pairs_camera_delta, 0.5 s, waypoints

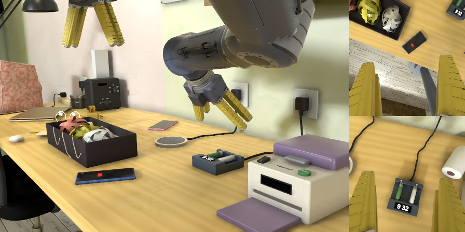R 133 10 993, 45 64 62, 71 17 -68, 110. L -204 -174 935, 3 98 20, 91 5 -41, 110. Camera 337, -3 -98 -20

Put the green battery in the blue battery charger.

done
